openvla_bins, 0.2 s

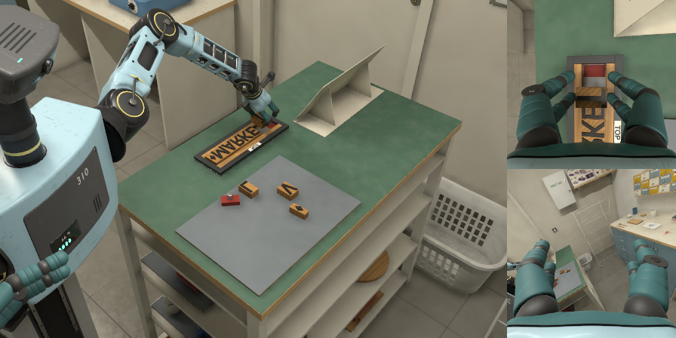R -190 161 547, 89 -22 40, 39 82 -42, 112, tips 19 -66 131, 19 66 131, -19 66 131, -19 -66 131. L 31 -175 1658, 25 38 89, 73 53 -43, 44, tips 18 30 131, 19 -30 131, -19 -31 131, -19 31 131. Base. Camera 1032, 0 -75 -66

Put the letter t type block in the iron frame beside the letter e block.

128 128 128 128 128 128 255 128 128 128 128 128 128 128 128 128 128 128 128 128 133 132 128 127 129 101 128 128 128 128 128 128 128 128 128 128 128 127 128 128 128
